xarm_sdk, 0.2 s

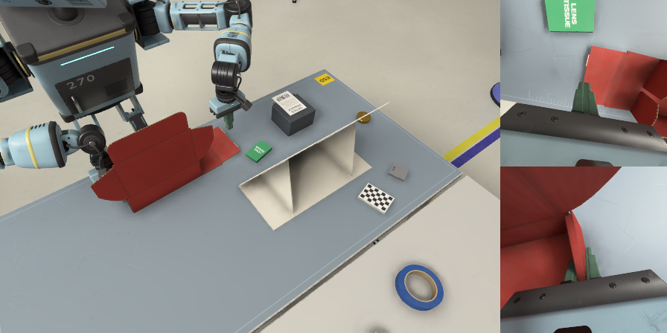R 541 -113 25, 44 1 -90, 1 -100 0, 9. L 512 295 75, 4 -2 -100, 0 -100 2, 0. Base. Camera 1196 -115 879, -49 36 -80, 59 81 0
right.set_servo_cartesian([540.8, -112.5, 24.7, -179.8, -25.9, 0.6])
right.set_gripper_position(72)
left.set_servo_cartesian([511.7, 294.6, 74.8, 179.0, -2.3, 0.0])
left.set_gripper_position(0)
base.move(0.0, 0.0, 0.0)

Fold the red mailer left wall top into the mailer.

right.set_servo_cartesian([541.0, -113.3, 14.0, -179.9, -25.9, 0.6])
right.set_gripper_position(62)
left.set_servo_cartesian([514.2, 312.8, 52.8, 179.3, -0.6, 0.0])
